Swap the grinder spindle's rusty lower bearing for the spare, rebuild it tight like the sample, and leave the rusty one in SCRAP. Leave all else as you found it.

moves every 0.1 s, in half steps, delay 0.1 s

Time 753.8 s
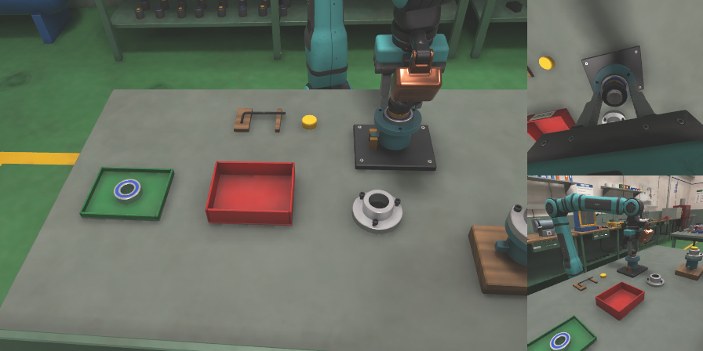C547 R552637420500600500598500481049

R501498502498642501500
R501498502498640501500
R501498501500640500500
R499498502500640500500
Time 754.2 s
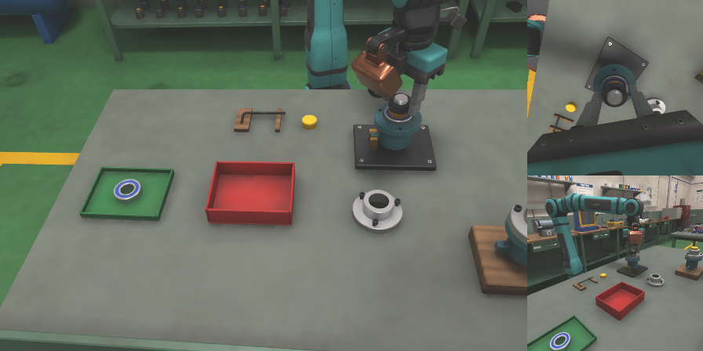C547 R552637420500600500552500415049

R499498502500642500500
R500498502500638500481
R500498502500604500500
R501498502502560499500
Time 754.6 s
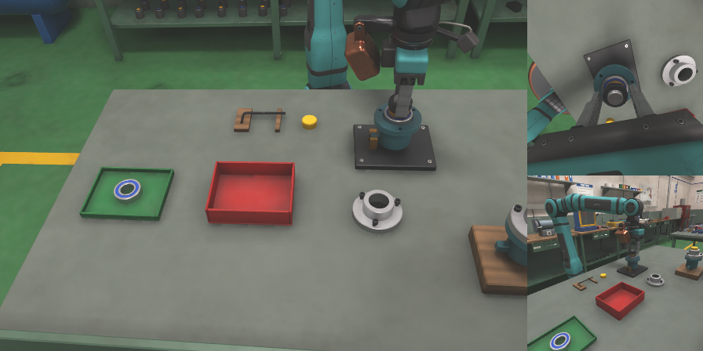C547 R552637420500600499473499404041

hold
hold
hold
hold
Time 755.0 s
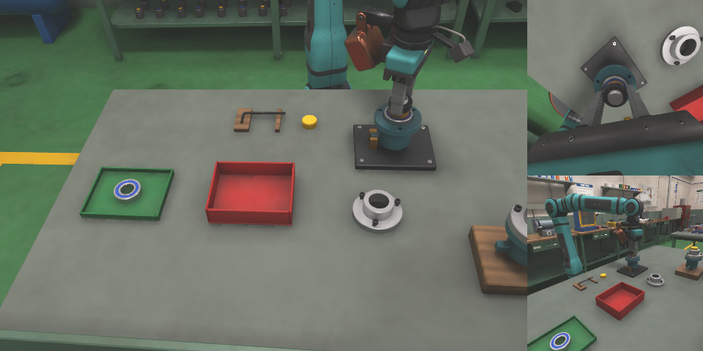C547 R552637420500600500449500414040

R499498503500454500500
R499498503500408500500
R499498503500372500500
R501498502500362500500
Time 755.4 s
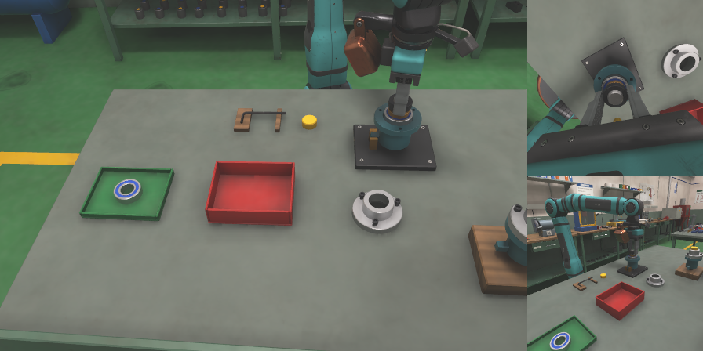C547 R552637420500600500478500403040

R500498502500360500500
R500498502500358500500
R500498500500358500500
R500498500500358500500
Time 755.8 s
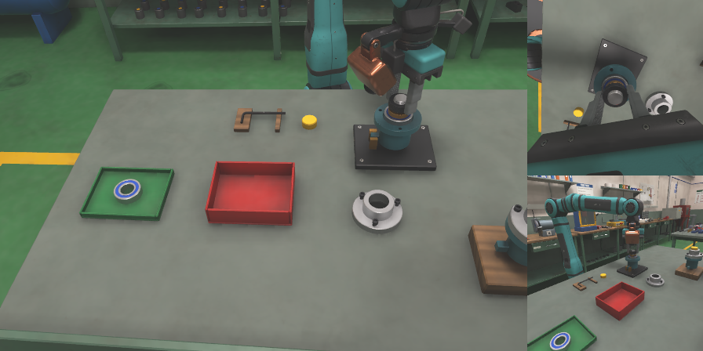C547 R552637420500600500556500417040

R500498500500358500500
R500498500500358500500
R502498499500358500500
R502498500498360500500
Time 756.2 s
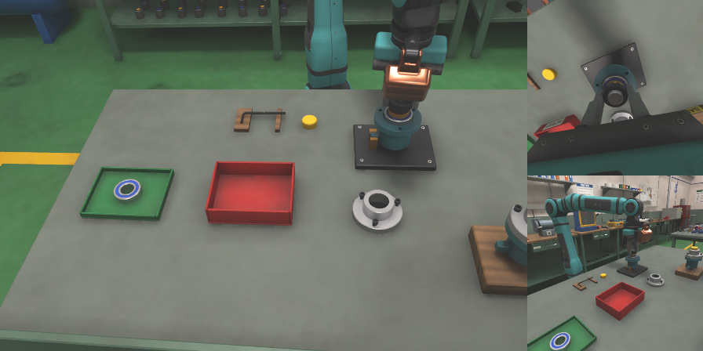C547 R552637420500600500599500485040

R502498498498360500500
R502498498498358500500
R503498499498358499500
R503498499498358499500
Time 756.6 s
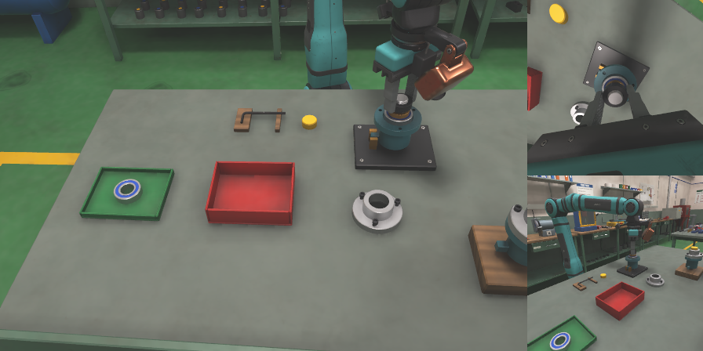C547 R552637420500600501578500563040

R504498499499358499500
R504498499499358498500
R504498500499358498500
R504498501500358498500
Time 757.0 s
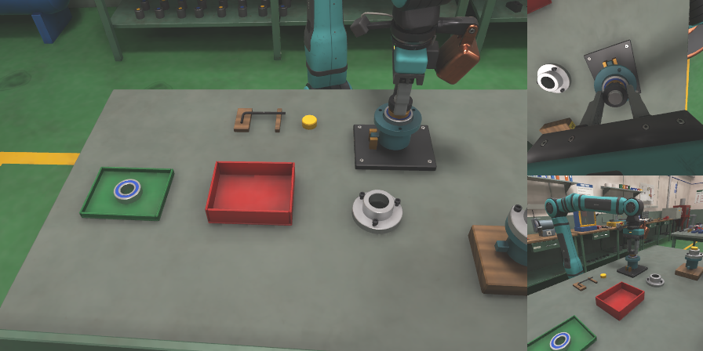C547 R552637420500600500496500600040

R504498502500358498500
R504498501500358500500
R504498502500360500500
R503498502500360500500
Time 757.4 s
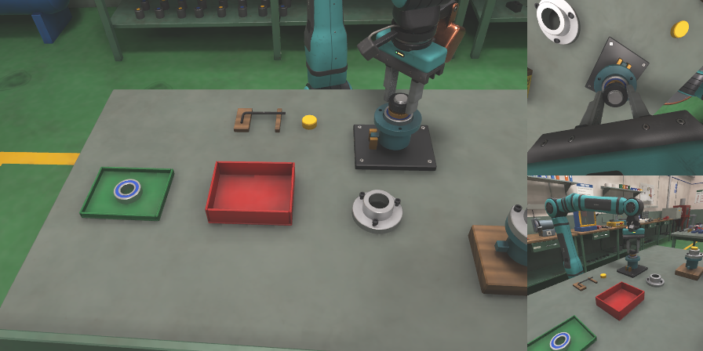C547 R552637420500600500430500572040

R503498503502362499500
R504494503502396499500
R503490503500440500500
hold
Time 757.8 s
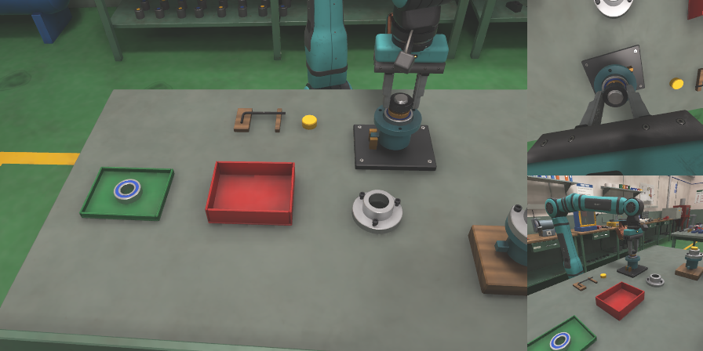C547 R552637420500600500400500508040

hold
hold
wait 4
R502476504
R500454502
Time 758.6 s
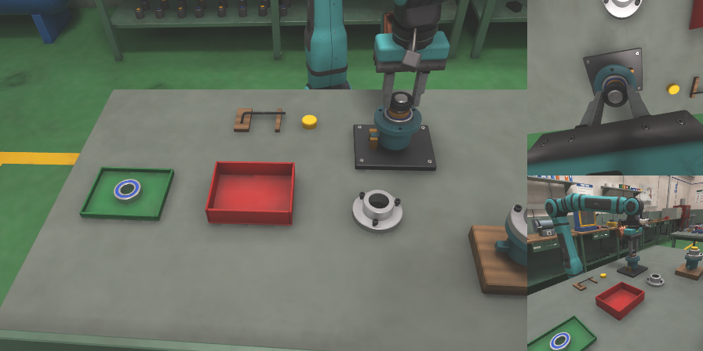C547 R552636420500600500400500502040

R496434498500510498500
R486430492500522500500
R465464475500550500500
R443510460500580500500
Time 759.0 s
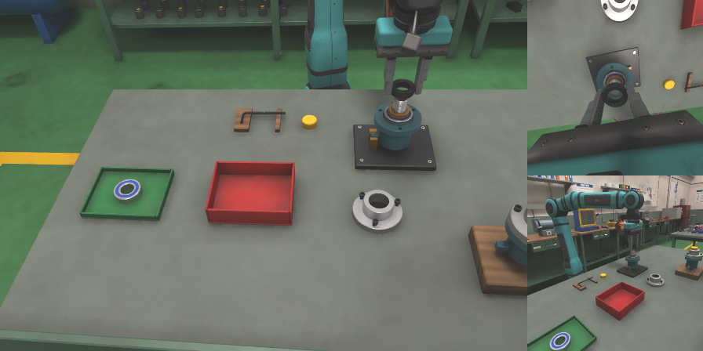C547 R551627419500600500400500510040

R428550450500600500500
R421570447500608500500
R421580446500608500500
R421582446498608501500
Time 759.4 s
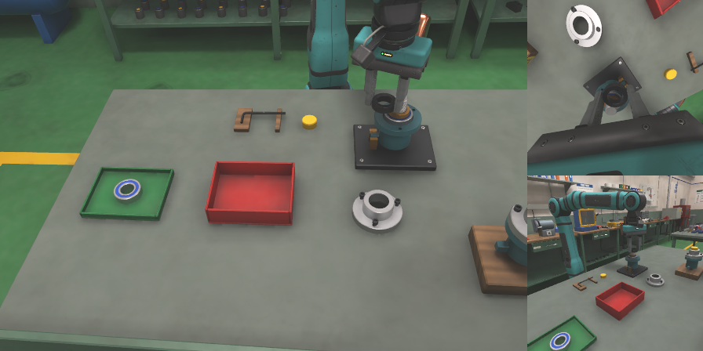C547 R541633412500600500417500555040

R422584447499608501500
R423582449499608502500
R427582450500602500500
R434578454500592500500
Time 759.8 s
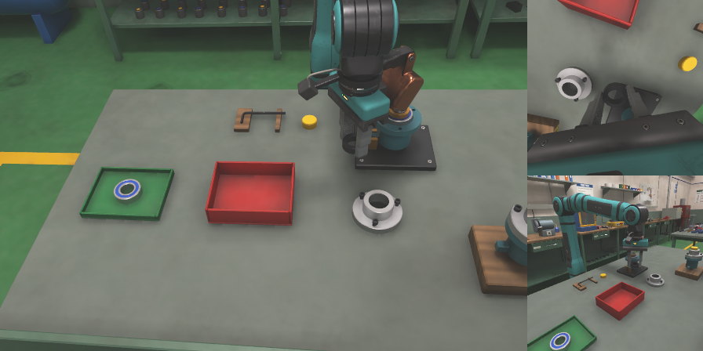C547 R528647402500600500466500594040

R451572468500568502500
R469562480498542502500
R486546493498520502500
R494532499
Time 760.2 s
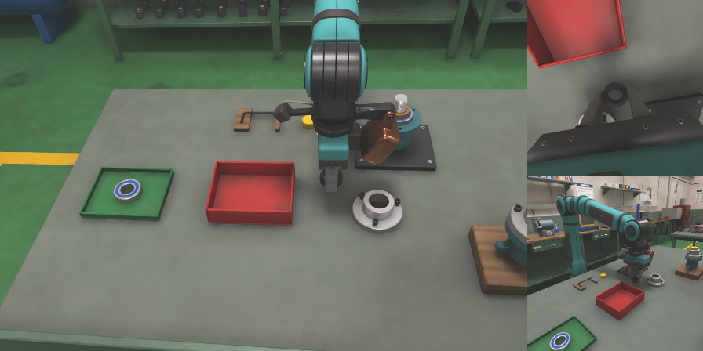C547 R519660396500600501509499600040

R498516500
hold
hold
R500500502500500500512
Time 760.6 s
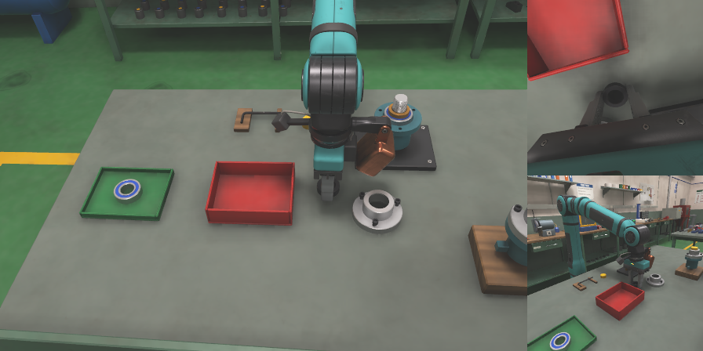C547 R518665395500600500513500599040

hold
hold
hold
R502494502
R502478502
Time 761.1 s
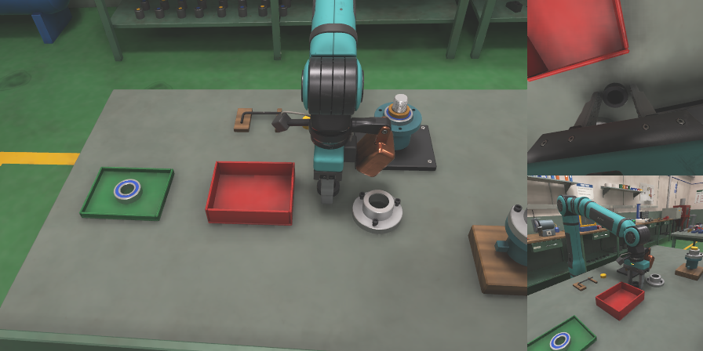C547 R518665395500600500513500599052

R502456504500500500505
R514432512
R529414522500500500510
R549408536
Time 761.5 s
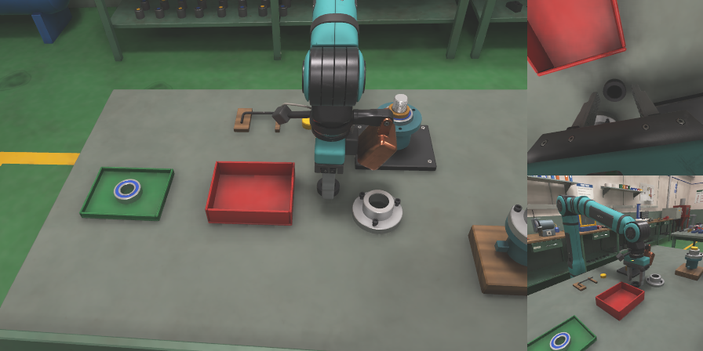C547 R518659396500600500513500599057

R565408548500500500510
R574412555
R576414559500498498510
R578416558
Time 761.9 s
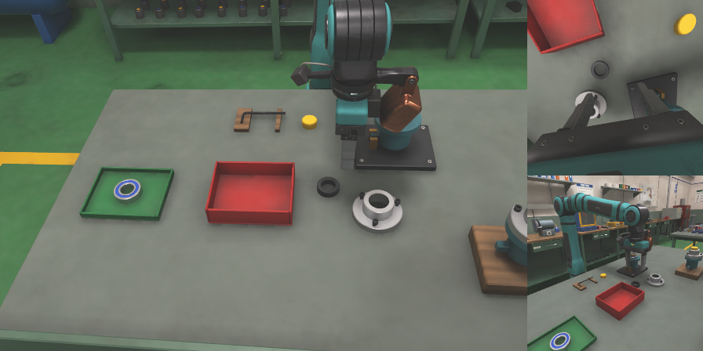C547 R528644403499600500513500599077

R580424560500498498511
R584454562
R584490562500500500504
R571534552
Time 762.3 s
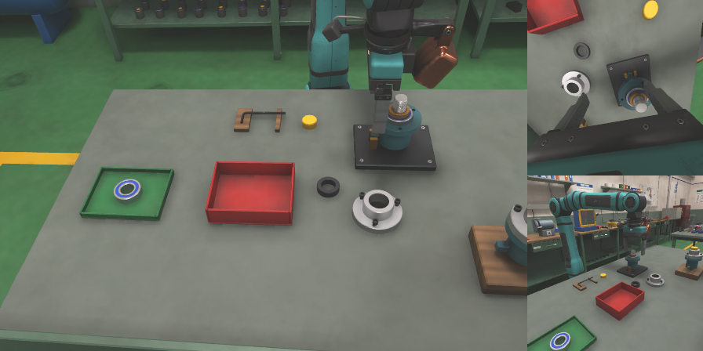C547 R542632412500600500512500599098

R553566540
R531576524
R514570512
R505550505
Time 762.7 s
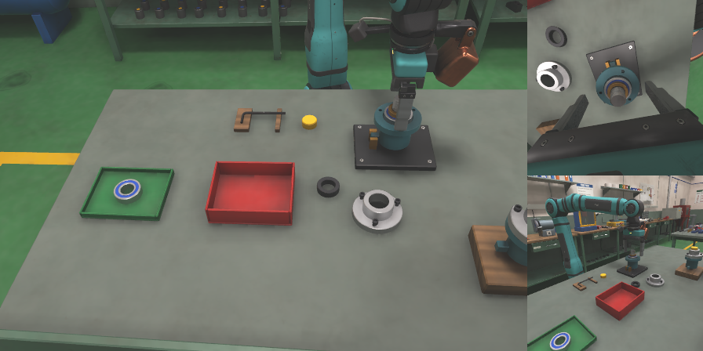C547 R552642420499600500512500599102

R500534504
R500516502
hold
hold
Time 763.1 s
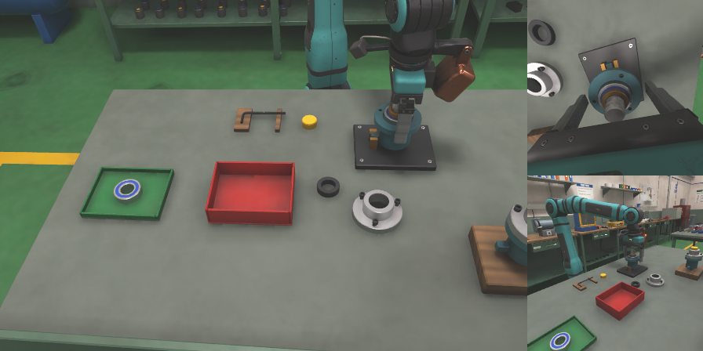C547 R552647420500600500512500599102

R500500502500498500460
R500498502500498500460
R500498502500500500460
R500498502500500500490
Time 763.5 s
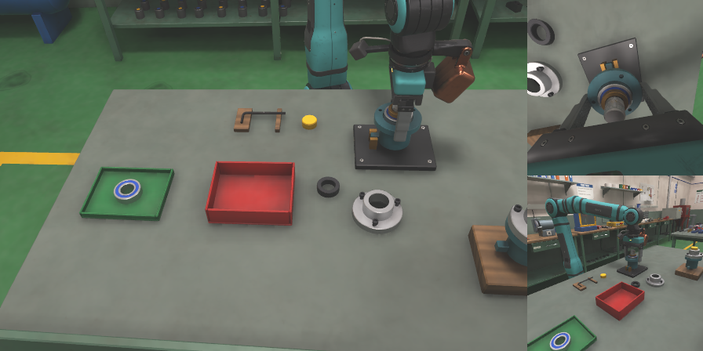C547 R552648420500600500511500599086

R500498502500500500490
R500498502500500500490
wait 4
R500476502
R500454502
R500426502
R498408502
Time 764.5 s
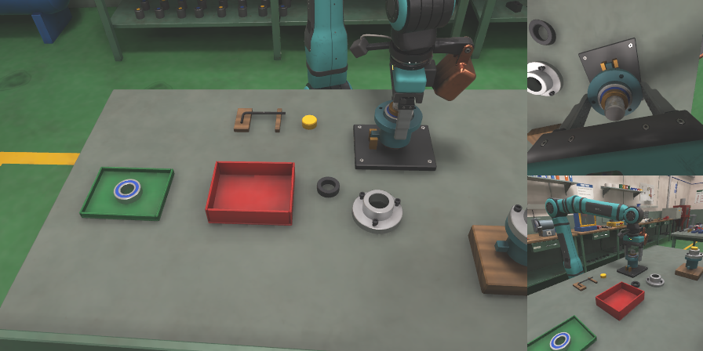C547 R552645420500600500512500599086

R498402502
R498400502
R500402502
R504406500
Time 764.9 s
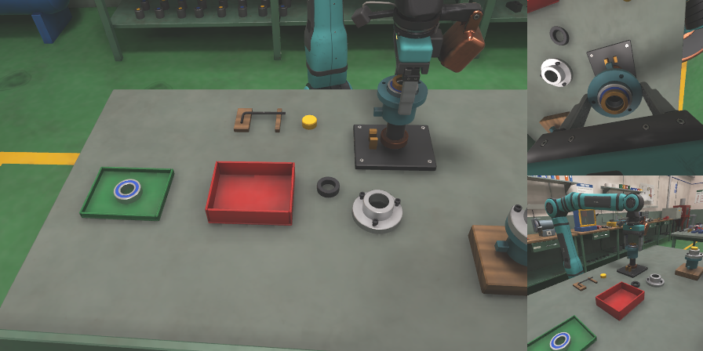C547 R552628420500600500512500599086

R523420493
R549440484
R578482475
R599522468
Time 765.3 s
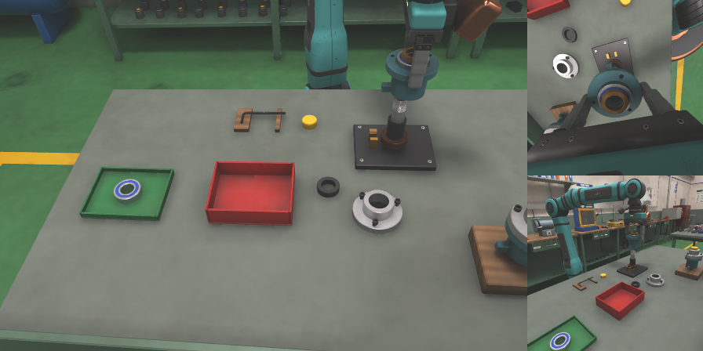C547 R557616418500600500512500599086

R605558465
R603580466
R595592469
R591598471
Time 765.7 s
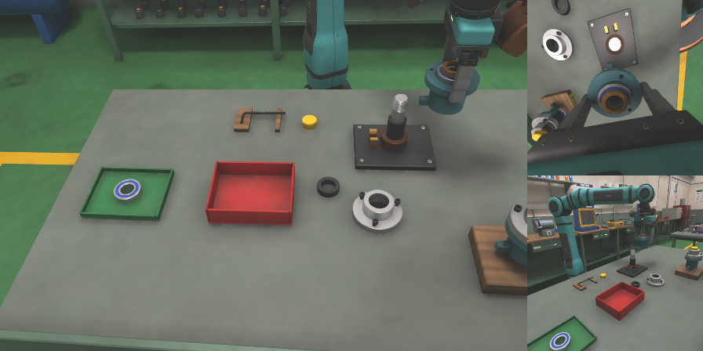C547 R574626412499600500512500599086

R587600472
R582598474
R564592478
R543582487
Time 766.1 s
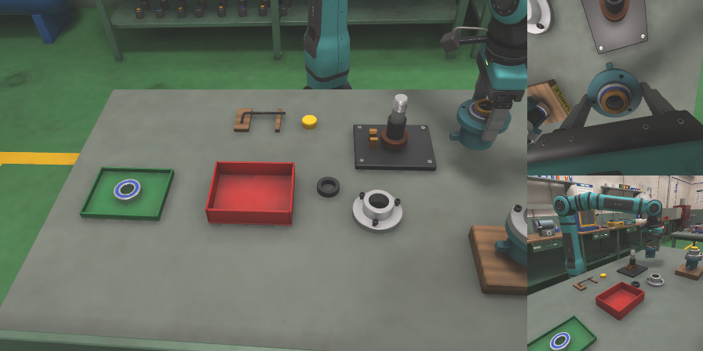C547 R587641408499600500512500599086

R521560493
R508538499
R502518502
hold
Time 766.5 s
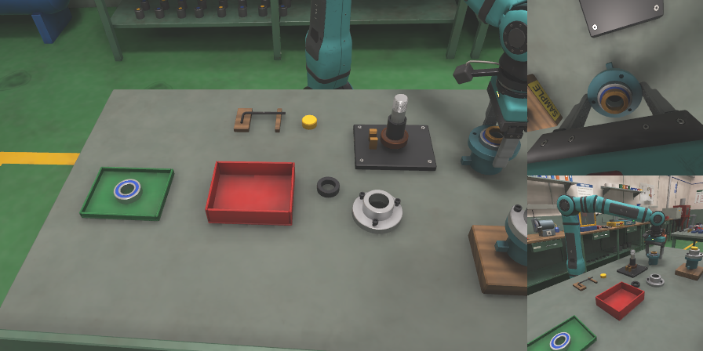C547 R593653406500600500512500599086

hold
hold
R498494502
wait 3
R498498502500500500516
hold
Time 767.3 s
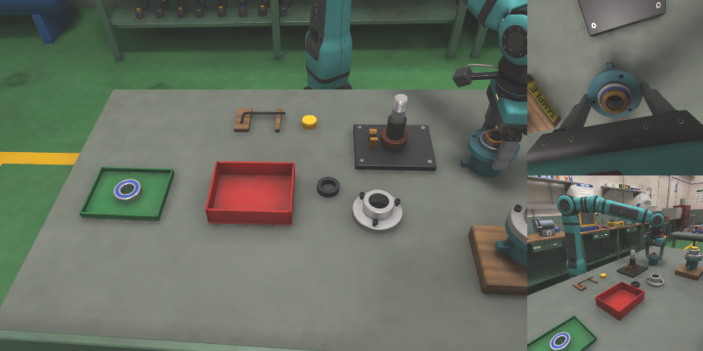C547 R593654406500600500512500599086

hold
hold
R498496502
R498480502
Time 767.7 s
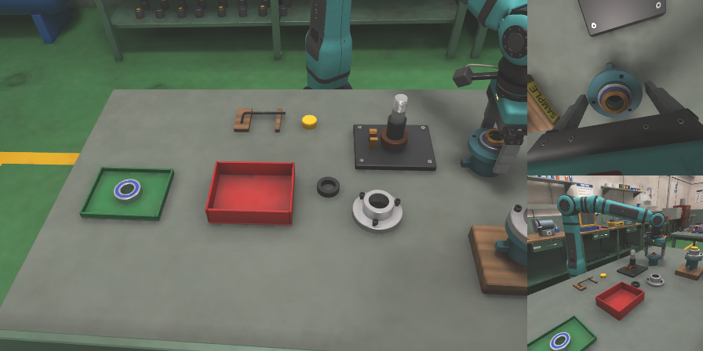C547 R593654406500600500512500599102

R498460502
R495432505500506500497
R485410508500516500500
R456410518500546500489
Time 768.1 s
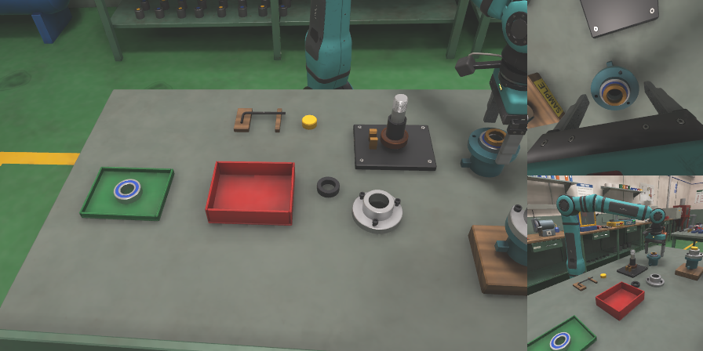C547 R593647406500600500513500599099

R423424528500580500475
R397442536500610500500
R386450543498626501487
R380456544498632501500
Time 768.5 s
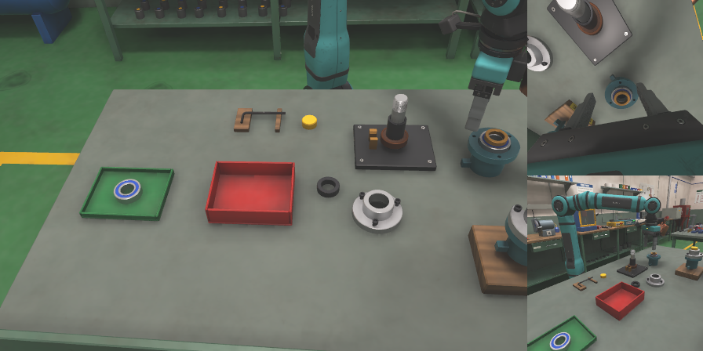C547 R580635410500600501557499582064

R377460546500634500489
R382470544500628500500
R394486539499616502500
R422518529499586502500
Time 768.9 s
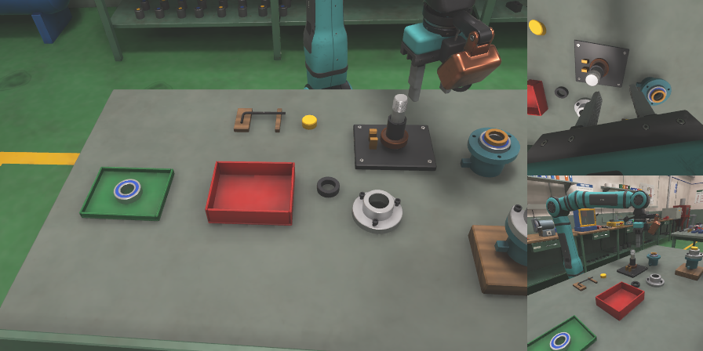C547 R561629417501600500598499520050

R454548517500550502500
R480570508500522502500
R492578503
R498576502
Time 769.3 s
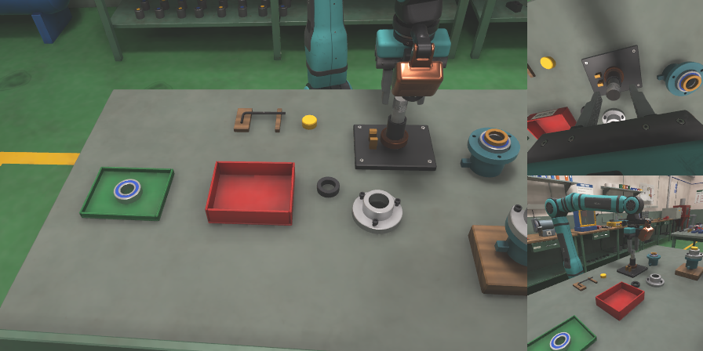C547 R553637420500600500599500490050

R498570502
R500554502
R500538502500500500500
R500520504
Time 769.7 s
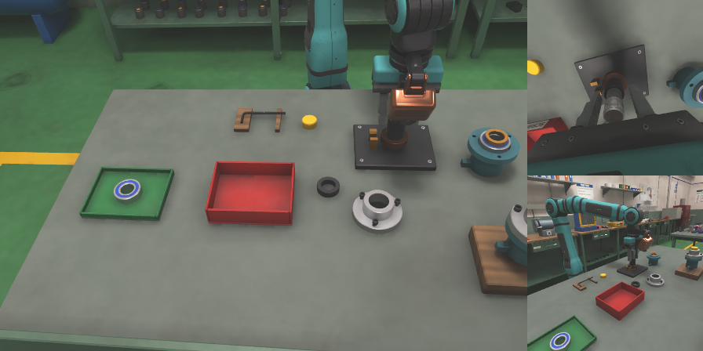C547 R552648420500600500599500489050

R500508502500500500460
R500500502500500500460
R500498502500500500461
hold
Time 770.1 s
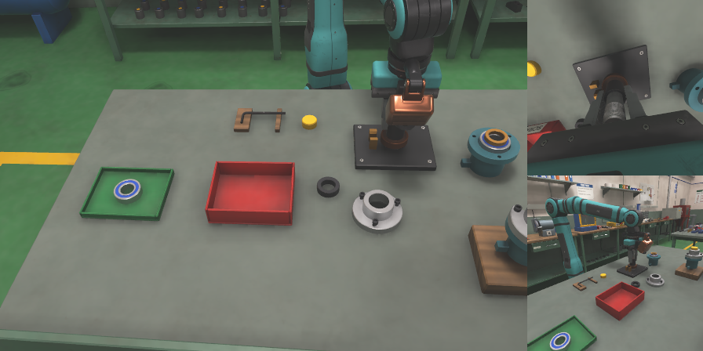C547 R552650420500600500599500489033

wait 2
R500478502
R500456502
R500430502
R502418502
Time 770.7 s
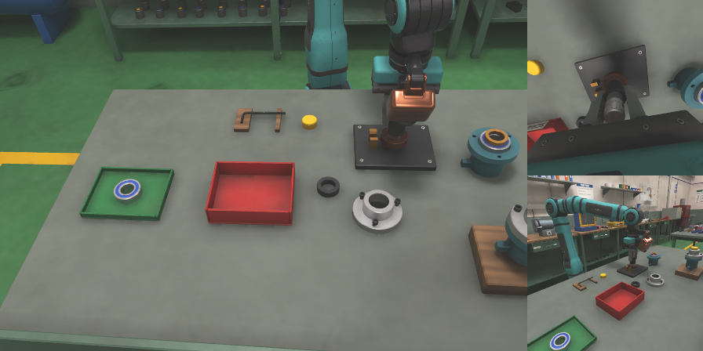C547 R552646420500600500599500489033

R502412502
R500410502
R500408502
R494412503500502500500
